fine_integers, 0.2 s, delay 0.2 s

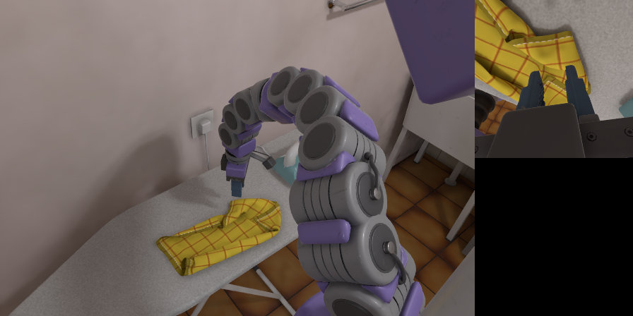R 561 -103 987, -1 0 -100, 69 -72 -1, 29. Base. Camera -17 325 1782, 59 -43 -68, -58 -81 1
56062,-10253,98749,-29110,-11751,142,2858,0,0,0

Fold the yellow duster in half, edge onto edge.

56944,-10516,92824,-29100,-12041,-7,2558,8,-6,1
